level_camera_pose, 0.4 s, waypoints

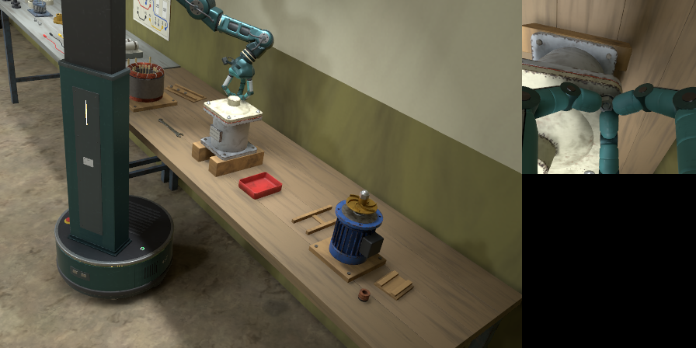R 16 762 1836, -1 100 -1, 94 2 33, 10, tips 0 -17 136, 11 7 135, -9 5 137. Base. Camera 986, 7 51 86, 99 -13 0
R504691709499600499594502533010t500500500i500500500m500500500 B500500500

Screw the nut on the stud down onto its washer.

R504691710499600499594501534014t500498500i502501500m500500499
